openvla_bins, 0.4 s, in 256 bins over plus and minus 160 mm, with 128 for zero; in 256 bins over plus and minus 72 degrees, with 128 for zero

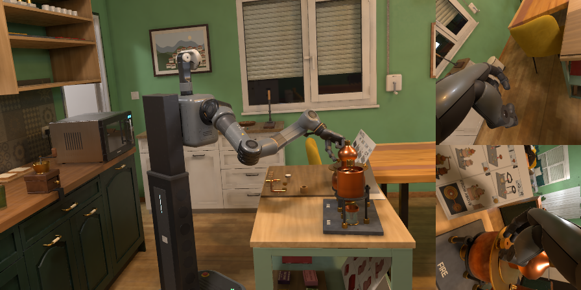R 541 57 1819, 14 93 -33, 99 -10 13, 26, tips 17 26 124, 25 68 125, 6 68 125, -13 41 57. L -8 -114 2648, 8 98 20, -81 18 -56, 17, tips 17 -23 108, 26 -69 109, 6 -44 75, -13 -40 67. Base. Camera 1464, -8 -98 -20

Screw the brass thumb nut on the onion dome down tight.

126 127 129 125 57 116 68 128 128 128 128 128 128 128 128 128 128 127 133 127 128 128 128 128 128 45 128 128 128 128 128 128 128 128 128 128 128 128 128 128 128
